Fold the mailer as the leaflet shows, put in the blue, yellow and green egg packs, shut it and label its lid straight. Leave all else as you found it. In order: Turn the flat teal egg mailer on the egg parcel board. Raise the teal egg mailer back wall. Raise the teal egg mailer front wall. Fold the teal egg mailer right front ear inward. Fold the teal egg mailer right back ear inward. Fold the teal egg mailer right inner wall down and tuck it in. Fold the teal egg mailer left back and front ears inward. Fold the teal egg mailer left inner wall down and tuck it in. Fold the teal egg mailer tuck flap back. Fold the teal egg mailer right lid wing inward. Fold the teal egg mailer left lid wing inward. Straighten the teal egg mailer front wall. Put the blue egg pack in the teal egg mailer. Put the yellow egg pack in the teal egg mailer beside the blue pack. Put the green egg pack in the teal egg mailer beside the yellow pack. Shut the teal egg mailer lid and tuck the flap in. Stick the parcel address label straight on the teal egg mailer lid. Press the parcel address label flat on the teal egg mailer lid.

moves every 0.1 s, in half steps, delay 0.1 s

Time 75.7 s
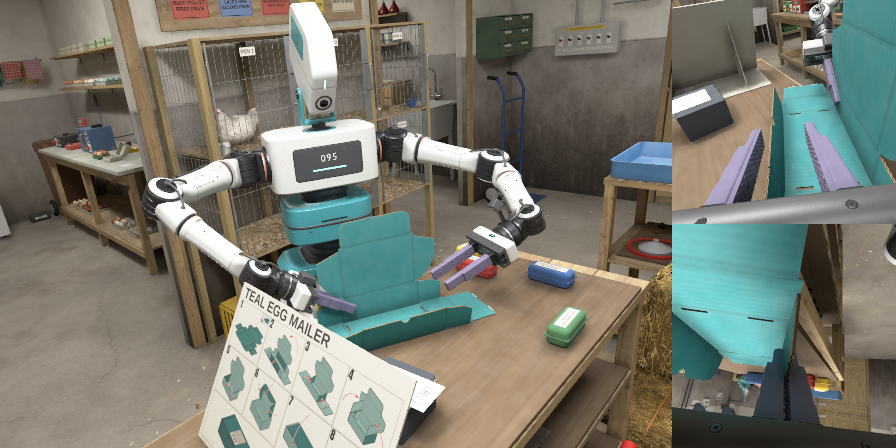C520 R494658520580554526470499595002e386578531 L543637501411535472470499595050e601598592

L475556485
L477554492500498500490
L477542508
L479526526
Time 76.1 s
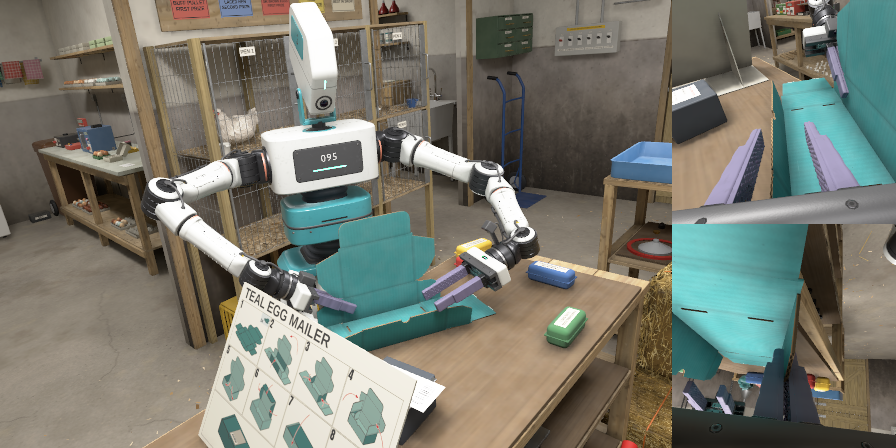C520 R494658520580554526470499595002e386578531 L538647499410534472470500596050e598603589

L482512540
L483508551e528492543
L483514552
L483522549
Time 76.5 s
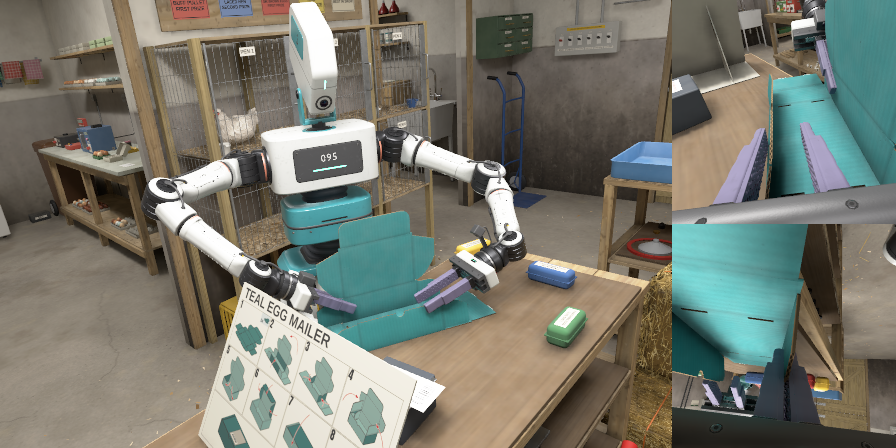C520 R494658520580554526469499595002e386578531 L534652508411535471469500595040e603603599

L486530539
L491534529
L492536523
L491540525
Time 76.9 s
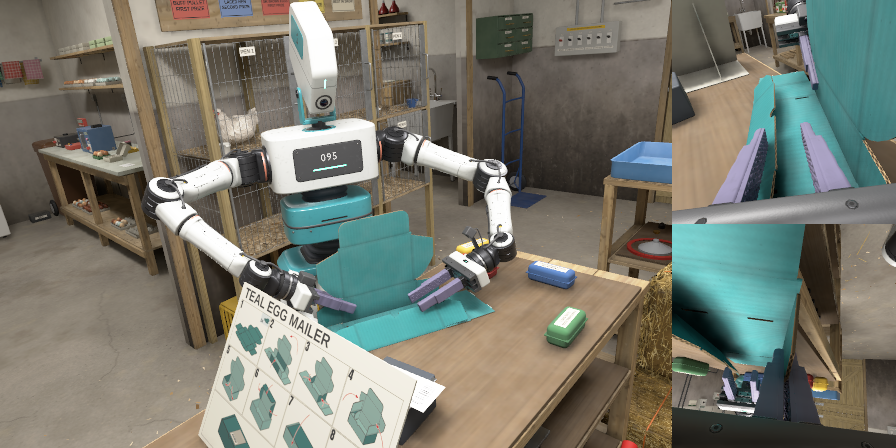C520 R494658520580554527469499595003e386578531 L532655514411533469468502595041e605606603

L492540523
hold
hold
hold
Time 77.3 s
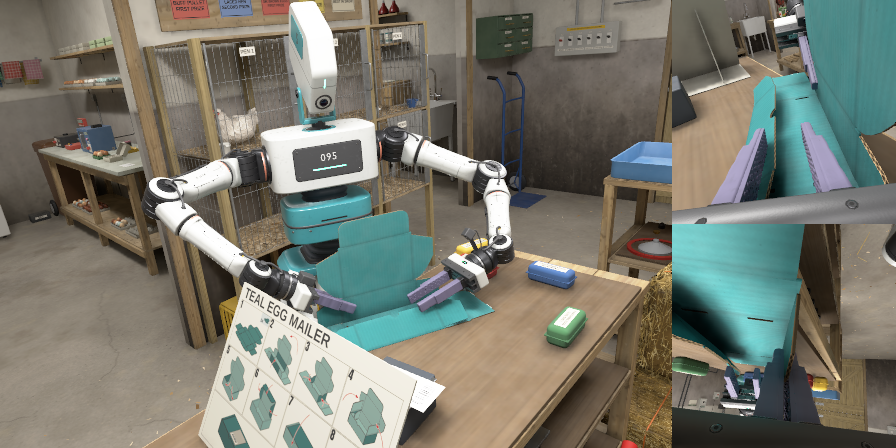C520 R494658520580554527469499595003e386578531 L532656514411531468467504594042e605607604

hold
hold
hold
hold
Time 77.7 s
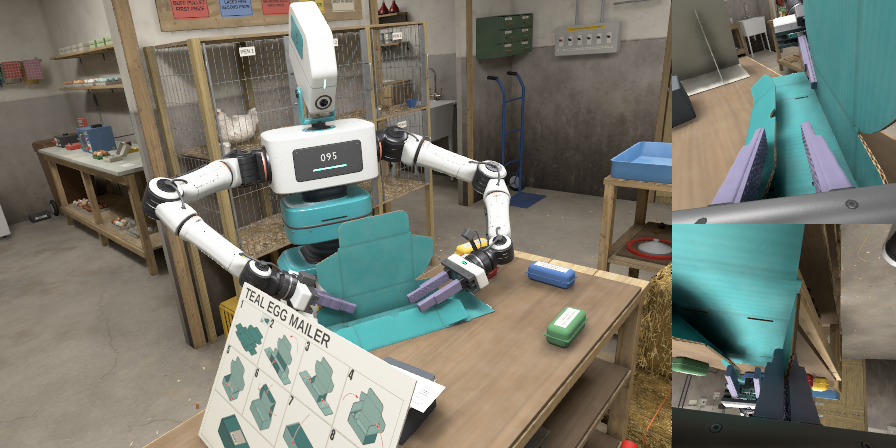C520 R494658520580554527469499595003e386578531 L532656515411531468467504594042e605607604

hold
hold
hold
hold
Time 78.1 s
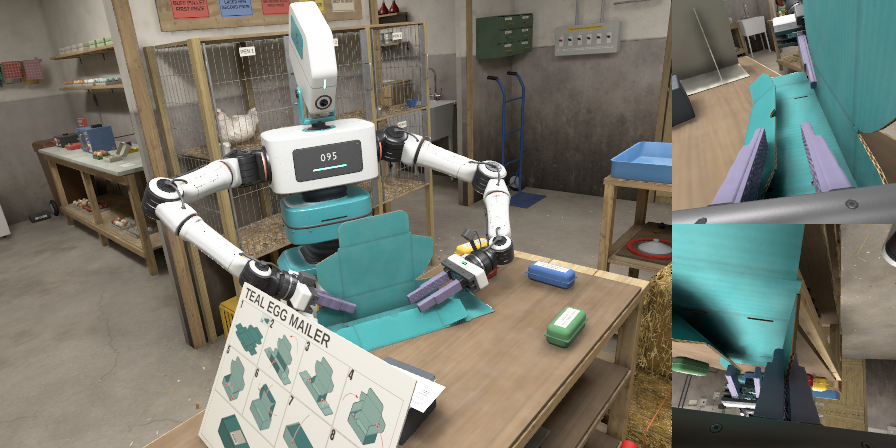C520 R494658520580554527469499595003e386578531 L531656515411531468468504595042e605607604

hold
hold
hold
L494530517
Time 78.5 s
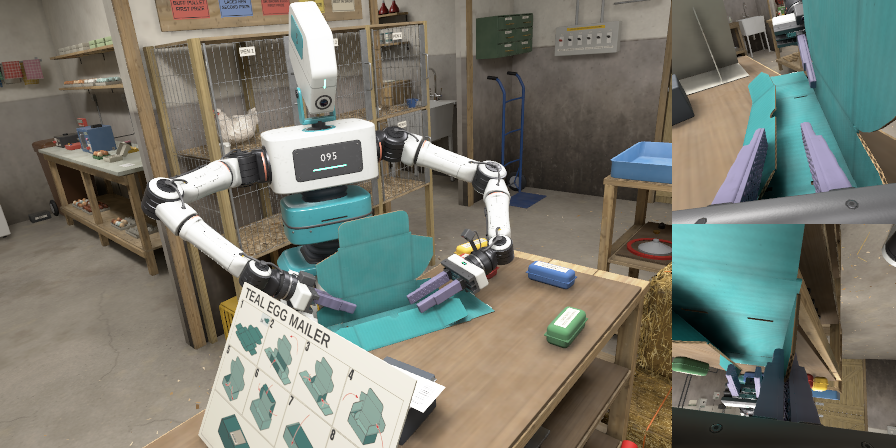C520 R494658520580554527469499595003e386578531 L531656515411532468468504595042e605607604

hold
hold
hold
hold
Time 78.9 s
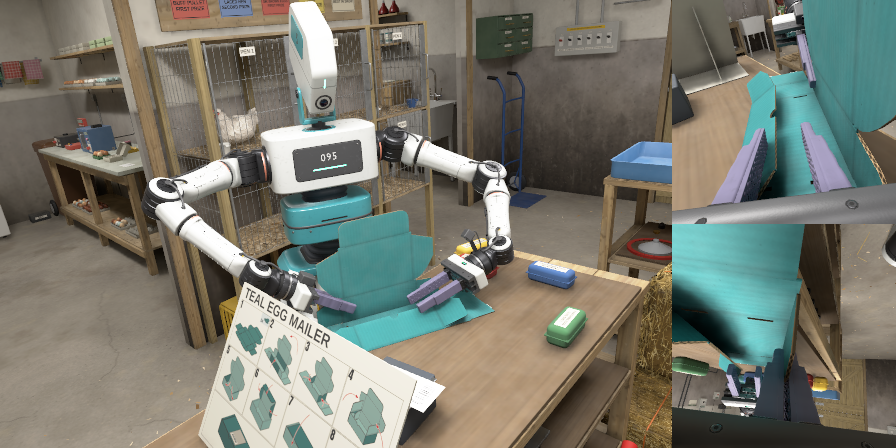C520 R494658520580554527469499595003e386578531 L531657515411532468468503595042e605607604

hold
hold
hold
hold
